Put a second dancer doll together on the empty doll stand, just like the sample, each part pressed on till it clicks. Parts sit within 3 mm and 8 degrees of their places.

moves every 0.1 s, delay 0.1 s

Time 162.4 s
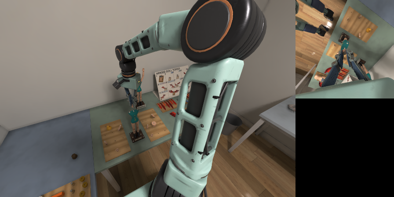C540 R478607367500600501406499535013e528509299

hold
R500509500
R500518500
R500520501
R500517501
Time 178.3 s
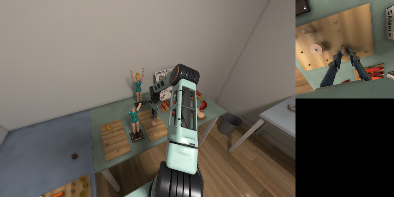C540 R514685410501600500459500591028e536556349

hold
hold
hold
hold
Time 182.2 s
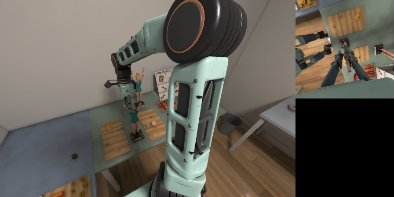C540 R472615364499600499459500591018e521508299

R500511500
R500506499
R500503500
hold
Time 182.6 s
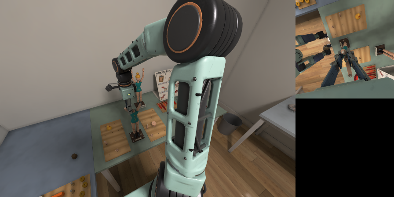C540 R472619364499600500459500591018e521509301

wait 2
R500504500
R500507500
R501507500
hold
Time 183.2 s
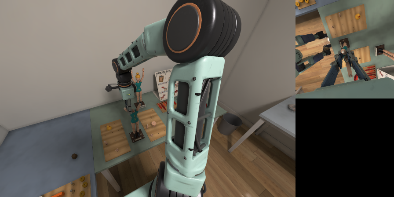C540 R472619365499600500459499591018e521509302

R501501500
R501497500
R501497500
hold
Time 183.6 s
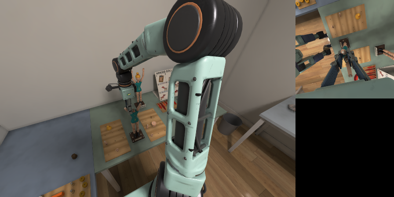C540 R472619364499600500459500591018e521509301

hold
R499497500500500500510
hold
hold
hold
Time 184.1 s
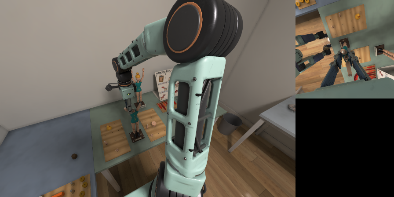C540 R472618364499600500459500591027e521509301

hold
hold
R501494500
R502487500
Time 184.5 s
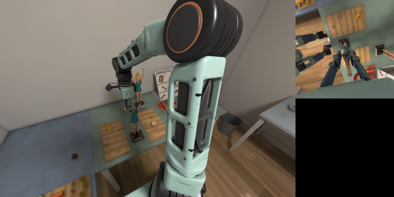C540 R472618364499600500459500591028e521509301

R505475503
R511467507
R521468512
R530475518
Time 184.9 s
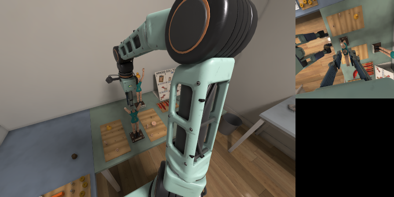C540 R476606366498600500459499591028e521507296

R535486522
R537498522
R533514519
R529526518
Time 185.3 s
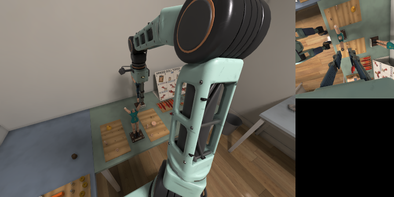C540 R491602375498600500459499591028e524507296

R526539516501500499500
R524548514501500499521e515512525
R520554512
R518557511501500499500
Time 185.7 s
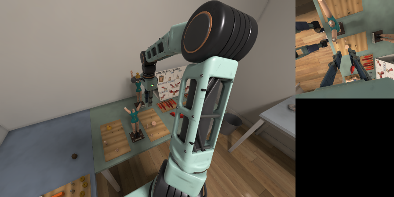C540 R502621382499600500459500591032e530512306

R515558509
R513560508
R512559507
R510558506501501499500
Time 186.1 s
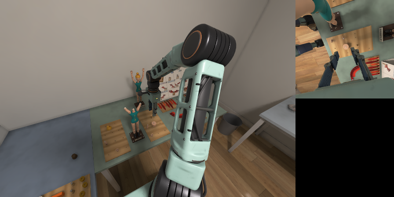C540 R509647386500600500459500591049e535521320

R508551505
R506542504
R504529502
R502517502
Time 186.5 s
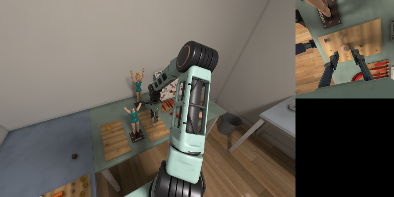C540 R512668387501600499460501591049e536532332

R501507501
hold
hold
hold
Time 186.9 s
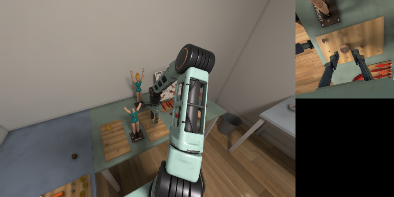C540 R513671388501600500460500592049e536534335

hold
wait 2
R500507500
R500514500
R500520500
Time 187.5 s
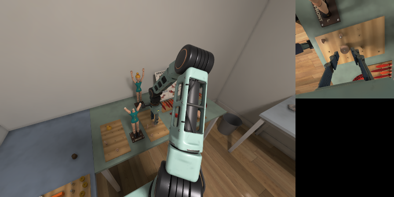C540 R513672388501600500460500591049e536535335

R500521500
R500517500
R500511500
R500505501
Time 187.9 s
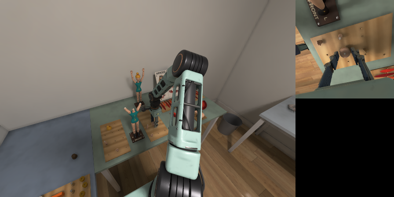C540 R513681388501600500460500591049e535540339

hold
R500500500
R500500499500500500460
R500500500500500500460
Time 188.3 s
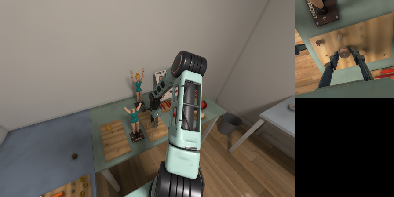C540 R513682388501600500460500591049e535541340

R500500500500500500460
R500500500500500500460
hold
hold
R500494500
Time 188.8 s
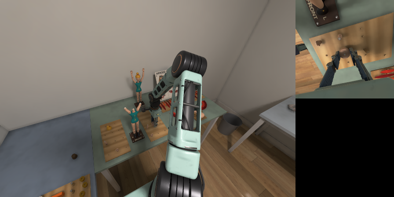C540 R513682388501600500460500591037e535541340

R500486500
R500474500
R500462500
R500450500
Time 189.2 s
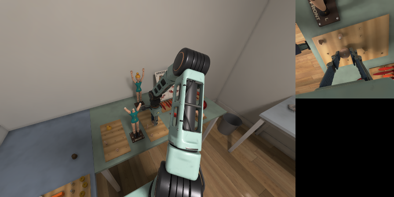C540 R513676388501600501460500591037e535537337

R499443499
R497440498
R495439497
R492438496e498477469
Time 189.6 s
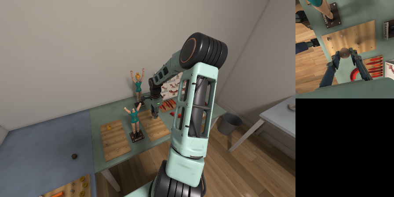C540 R512652388501600501460499592037e536524324

R489439494
R485441491
R480443488
R475445485
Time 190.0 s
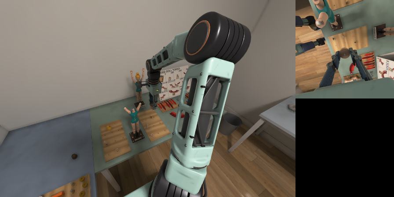C540 R508625385501600501460499591037e533514310

R471449482
R464458478
R459466476
R460478476
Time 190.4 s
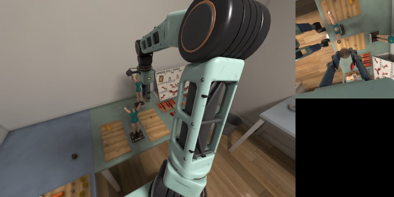C540 R495603377501600501459499591037e526508298

R466488479
R475495485
R485499491
R493500496
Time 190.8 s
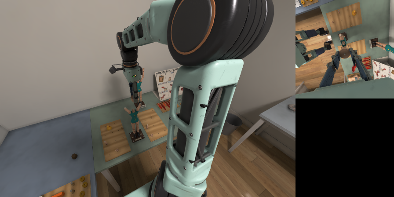C540 R480596368501600501459500591037e521506292

R498500499
R500500500500500501500
hold
hold
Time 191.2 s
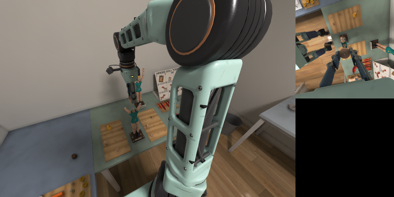C540 R478597367500600500459500591037e520506292

hold
hold
R500508500
R500516500
R500519500
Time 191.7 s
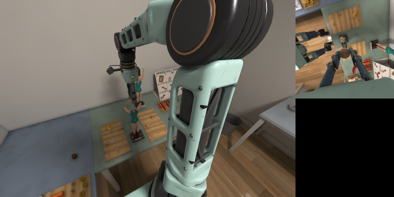C540 R479598367500600500459500591037e521506292

R500519500
R500519500
R500517500
R500514500
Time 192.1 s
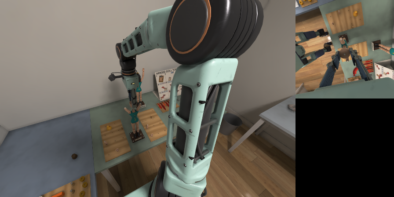C540 R479607367500600500459500591037e521507295

R500511500
R500507500
hold
hold
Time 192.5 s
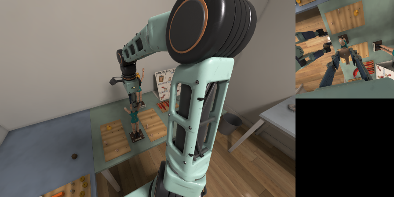C540 R478611367500600500459500591037e521507297

hold
R500504500
R500507500
hold
hold
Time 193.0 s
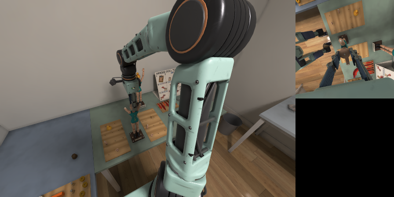C540 R478612367500600501459499591037e521508298

R500502500
R500497500
hold
R500497500
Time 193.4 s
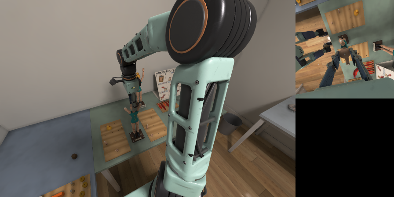C540 R479611367500600500459500591037e521507297

hold
hold
R500497500500500501510
Re504500501
R500498500500500500500
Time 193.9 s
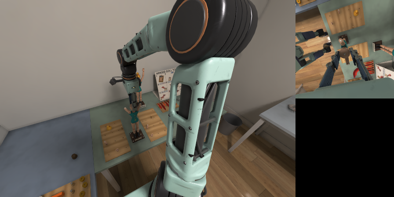C540 R478611367500600500459499591044e521507297

hold
hold
hold
hold
R500494500
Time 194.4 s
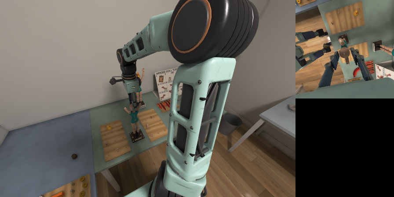C540 R478611367500600500459499591047e522508297

R499488500
R494481500
R486479500500501500500
R473487501500506500500
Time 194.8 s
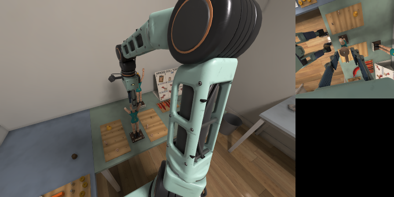C540 R477606367500600500460499591047e522507296

R461497502500510500484
R454508503500514500500
R453516503500516500500
R455525504500518500500
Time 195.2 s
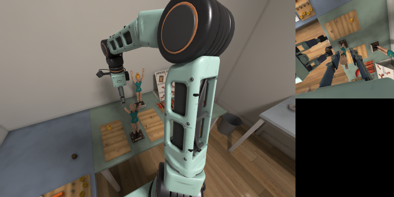C540 R462603368500600500473500596035e518510303

R460533506500520500500
R464541508500523501500
R468546509501524501500
R471550510501525501500
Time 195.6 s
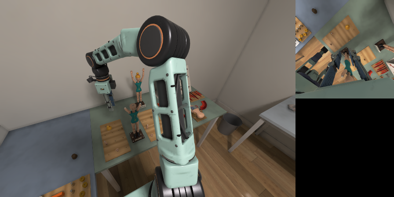C540 R444618370501600499503501600031e507518317

R473551510501525501500
R476553511501525501500
R477554511501524501500
R479555512501523501500
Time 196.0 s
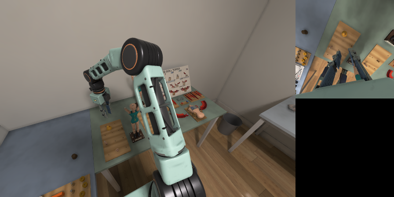C540 R433637374502600499535501594031e494530328

R481553512501521501500
R485548510501517501500
R488541508501513500500e484529512
R492527506501508501500e491520508
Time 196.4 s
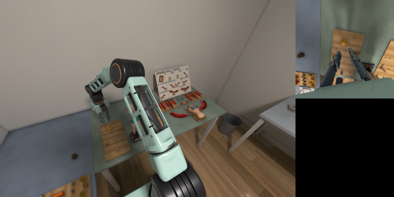C540 R424661378502600498564500577031e482545335

R496516505501504501500
R499507503
hold
R500500500
